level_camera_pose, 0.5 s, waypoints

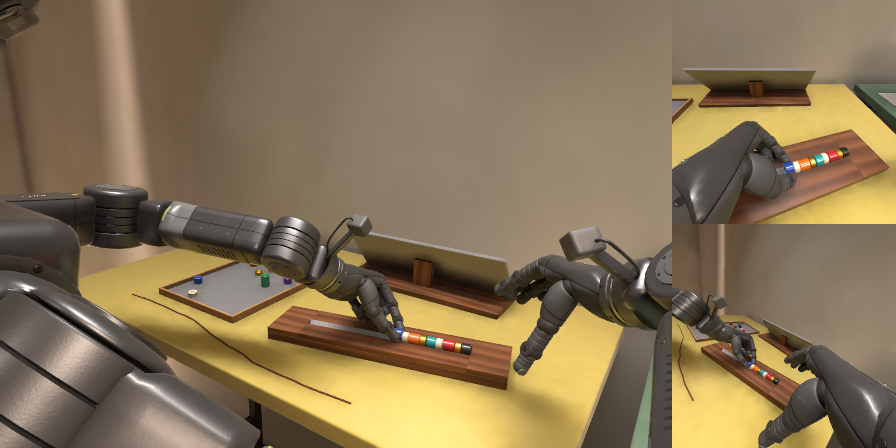R 212 273 534, -46 81 36, 12 -35 93, 96, tips 15 -12 123, 21 106 124, 4 106 125, -13 107 122, -28 104 102. L 94 370 707, 55 80 -25, -39 -2 -92, 6, tips 15 -31 125, 16 -60 126, 6 -44 71, -10 -40 63, -22 -39 57. Base. Camera 407, 0 27 96, 100 0 0
R553568384454581536512465593096t500500500i500500500m500500500r500500500l500500500 L524592427555580475461498408006t500500500i500500500m500500500r500500500l500500500 B500500500

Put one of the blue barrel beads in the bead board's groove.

L524592427552582476461498408010t500503500i499497500m500500501l500500501
